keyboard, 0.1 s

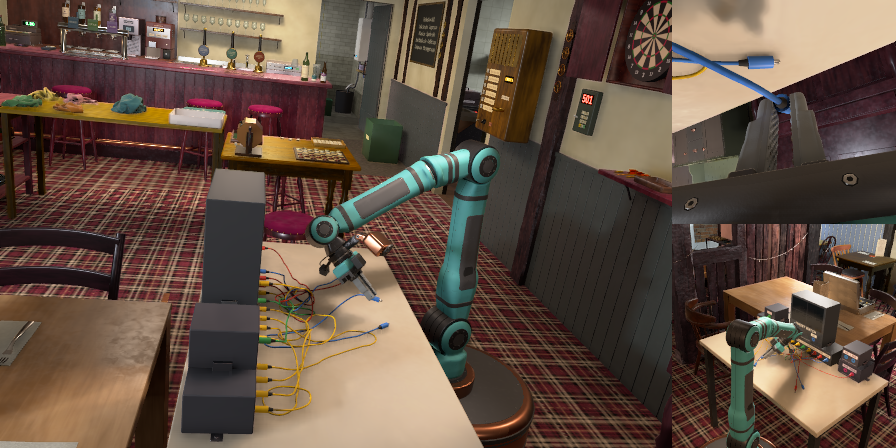R 180 687 1459, 70 66 -26, 35 0 94, 12. Camera 767, 4 32 95, 99 -12 0

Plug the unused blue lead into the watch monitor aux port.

> a6 r2 w2 e4 x12
